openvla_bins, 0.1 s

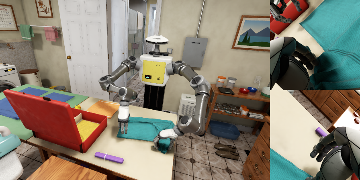R -64 251 915, -4 90 44, -8 44 -89, 42, tips 14 21 134, 26 80 135, 7 80 135, -10 43 71. L 176 344 857, -6 93 36, 96 16 -25, 53, tips 13 -16 134, 25 -86 136, 6 -86 135, -11 -86 131. Base. Camera 1497, 4 -92 -40

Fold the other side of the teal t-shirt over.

128 128 128 128 128 128 104 128 128 128 128 128 128 128 128 128 128 128 128 128 128 128 128 128 128 132 128 128 128 128 128 128 128 128 128 128 128 128 128 128 128
